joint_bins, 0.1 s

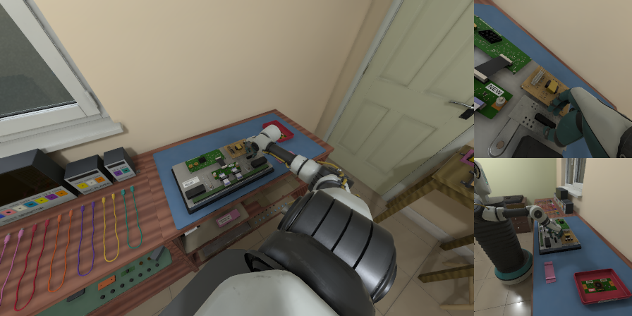R joints -1 55 85 47 -50 14, 438 -579 84, 0 0 -100, 97 -26 0, 29, tips 15 25 124, 24 69 125, 6 69 125, -10 40 66, -21 39 60. Torso joints 409. Base. Head -46 46. Camera 51 -64 713, 48 -50 -72, -72 -70 0

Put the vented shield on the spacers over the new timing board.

129 126 127 127 128 127 78 128 128 128 128 128 128 128 128 128 128 128 128 128 128 128 128 128 128 128 128 128
